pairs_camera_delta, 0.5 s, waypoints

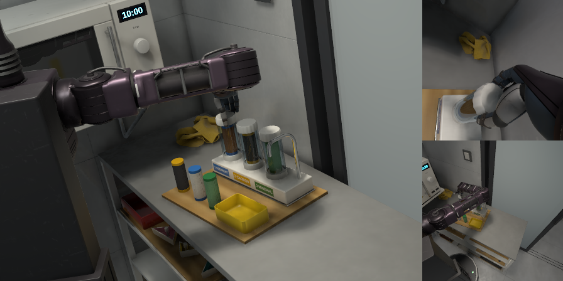R 40 -62 1747, 19 90 39, 3 -40 91, 51, tips 12 8 104, 18 71 105, 4 71 105, -10 65 102, -23 65 92. Base. Camera 845, -18 -89 -41

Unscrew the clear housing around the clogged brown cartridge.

position x=+1 y=-1 z=-1 rotation rx=-9.0 ry=-45.5 rz=-20.0 grip=-15 thumb thumb_x=+0 thumb_y=+20 thumb_z=-3 index index_x=-1 index_y=-12 index_z=-1 middle middle_x=+0 middle_y=-8 middle_z=-1 ring ring_x=+0 ring_y=-3 ring_z=-1 little little_x=+0 little_y=+0 little_z=+0 | base forward=+0 left=+0 turn_left=+0.0
